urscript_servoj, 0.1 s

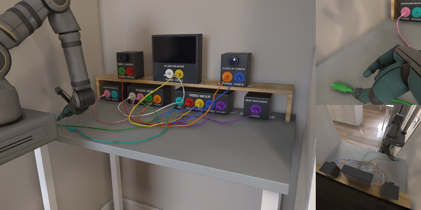R joints 5 47 -7 129 -78 -63 73, 374 117 39, -26 74 -62, 95 30 -4, 13, tips 13 21 104, 13 57 105, 5 37 62. Torso joints 581. Base. Camera -312 -693 363, 84 46 -28, 48 -88 -3
servoj([0.0955, 0.8240, -0.1220, 2.2480, -1.3563, -1.0984, 1.2683])
rq_move(213)
set_thumb([0.013, 0.021, 0.104])
set_index([0.013, 0.057, 0.105])
set_middle([0.005, 0.037, 0.062])
set_torso([0.581])
set_base([0.000, 0.000, 0.0000])

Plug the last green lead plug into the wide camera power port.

servoj([0.0693, 0.8817, -0.0742, 2.2513, -1.2618, -1.0801, 1.1943])
rq_move(227)
set_thumb([0.013, 0.025, 0.103])
set_index([0.013, 0.052, 0.104])
set_middle([0.005, 0.036, 0.062])
